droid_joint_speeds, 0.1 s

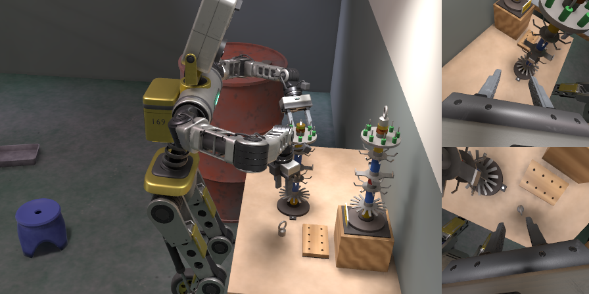R joints 107 46 -116 127 -93 68 38, 355 -145 182, 8 7 -99, 67 -75 1, 42. L joints 40 68 -39 125 -86 58 -23, 405 158 248, 29 -67 -68, -92 -39 0, 56. Torso joints 426. Base. Camera 339 -1601 1205, -11 85 -52, 99 14 1

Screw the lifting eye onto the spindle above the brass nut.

[-0.48, -0.22, -0.35, -0.41, -0.38, -0.28, -0.16, 0.62, -0.05, 0.01, -0.02, 0.00, -0.03, -0.05, -0.03, 0.49, 0.020, 0.000, 0.000, 0.00]
